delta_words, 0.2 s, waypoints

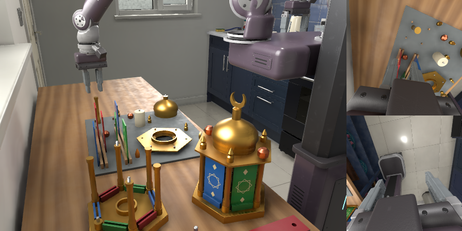R 505 136 1223, 0 100 0, 92 0 39, 94. L -275 289 930, 0 100 -1, 88 0 48, 30. Base. Camera 464, 0 39 92, 100 0 0

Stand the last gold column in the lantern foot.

R right 0 L left 11 down 19 away 45 tipaway 0 B500500500
